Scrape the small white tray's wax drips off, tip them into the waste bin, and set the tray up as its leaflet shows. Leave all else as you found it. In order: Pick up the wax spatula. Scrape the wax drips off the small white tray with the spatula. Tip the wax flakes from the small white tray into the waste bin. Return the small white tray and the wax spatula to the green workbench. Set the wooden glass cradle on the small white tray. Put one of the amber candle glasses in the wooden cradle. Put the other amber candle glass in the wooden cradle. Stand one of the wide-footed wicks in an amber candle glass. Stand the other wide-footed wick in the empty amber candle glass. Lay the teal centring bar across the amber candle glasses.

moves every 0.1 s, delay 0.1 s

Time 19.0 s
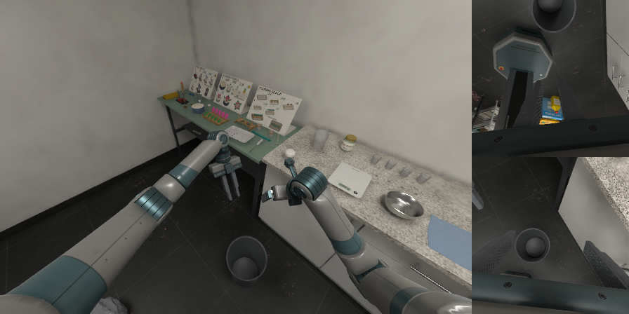C541 R546647355494589545599500513128e599643284 L499658363524588460586500551028e438609318 E494541

B539552461
B541554460
B543556459
B544557457
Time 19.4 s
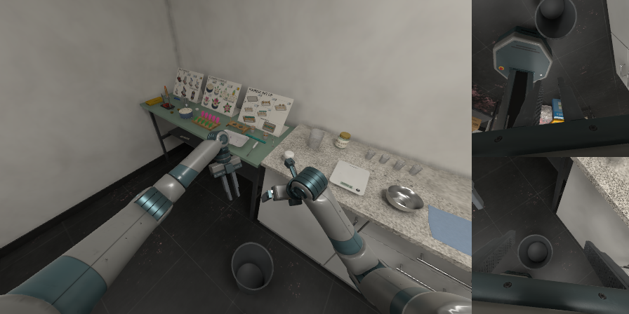C541 R546647355494589545599500513128e599643284 L499658363524588460586500551028e438609318 E494541

B544557457
B544557457
B544558457
B544557457
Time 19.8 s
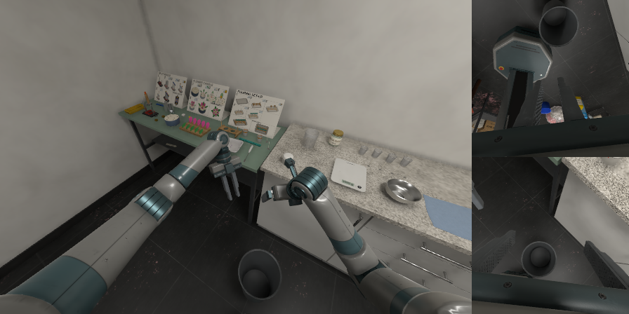C541 R546647355494589545599500513128e602643283 L500658362524588460586500551028e441609315 E494541

B543556458
B542554460
B540553461
B538550463
